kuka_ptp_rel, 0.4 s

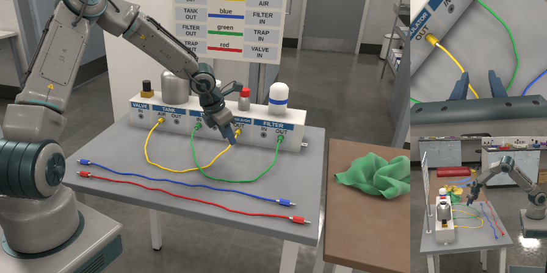R joints -25 40 -48 109 52 26 -23, 614 -142 946, 36 -21 -91, -52 -85 -1, 36. Torso joints 531. Base. Camera -237 -601 1450, 75 48 -46, 54 -84 1

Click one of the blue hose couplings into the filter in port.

PTP_REL {A1 3.01, A2 2.97, A3 -5.35, A4 0.56, A5 0.02, A6 1.39, A7 9.38}
